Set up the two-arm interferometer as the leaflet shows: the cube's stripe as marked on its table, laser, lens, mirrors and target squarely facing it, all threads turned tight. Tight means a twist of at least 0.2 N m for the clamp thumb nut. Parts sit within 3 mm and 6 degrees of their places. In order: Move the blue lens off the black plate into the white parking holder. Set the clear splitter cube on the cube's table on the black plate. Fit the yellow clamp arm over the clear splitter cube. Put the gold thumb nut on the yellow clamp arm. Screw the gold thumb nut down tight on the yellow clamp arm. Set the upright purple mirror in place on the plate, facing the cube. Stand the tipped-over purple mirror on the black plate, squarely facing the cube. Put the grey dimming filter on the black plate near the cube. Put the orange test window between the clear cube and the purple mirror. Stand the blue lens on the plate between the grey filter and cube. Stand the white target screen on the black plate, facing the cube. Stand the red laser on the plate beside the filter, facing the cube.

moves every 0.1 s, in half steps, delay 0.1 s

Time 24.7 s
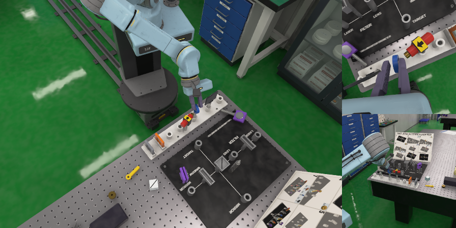C560 R528691368525579443409499459023e447609415

hold
hold
R498500501
R496498500
R496492500
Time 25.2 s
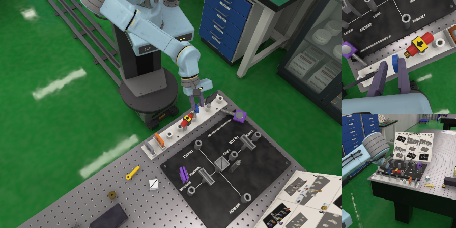C560 R528691368525579443409499459024e447609415

R496484502
R494472507
R493460510
R482462489500502500500e488476521
R464480448503506501500e479500507
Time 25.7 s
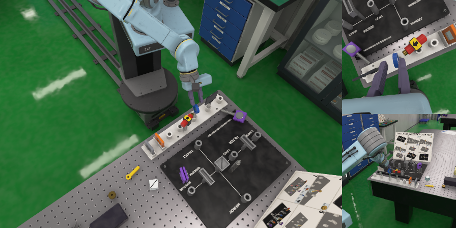C560 R526684369525578443409499459024e447603419

R446498410505510502500e480520494
R441510395507512501500e482534484
R438522392507512501520e484548474
R433534392505512502500e485562467
R437544395505512502500e492570464
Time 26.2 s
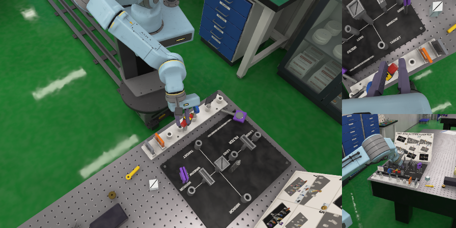C560 R511686344518582446405500468026e442609417

R437548395505512502500e499578463
R440550396505512502500e504582465
R440550396505512502500e514590463
R441548399505512502500
R448542409503510501500
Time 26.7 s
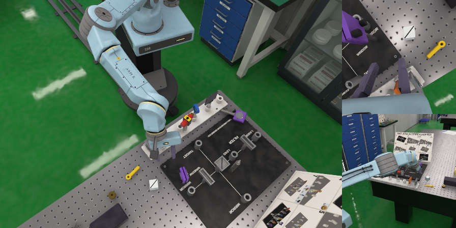C560 R494699315511585449402500479044e442631407

R459534429503508501500
R472524449503506501500
R485512472
R495504489
hold
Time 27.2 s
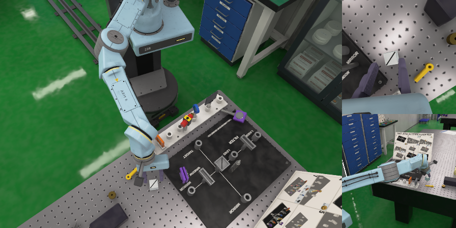C560 R485706301508587451401500484044e450647401

R502500499
R500500500500502500500
R500500500
hold
R501508497
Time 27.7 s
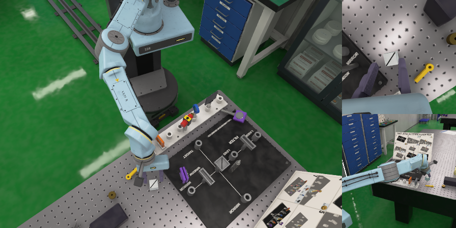C560 R485706301507587451401500485044e451647401

R502522495
R504532494
R506536493
R506532495
R507524497
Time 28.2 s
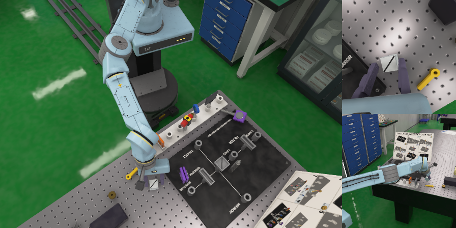C560 R486713300507587451401500485044e453652400

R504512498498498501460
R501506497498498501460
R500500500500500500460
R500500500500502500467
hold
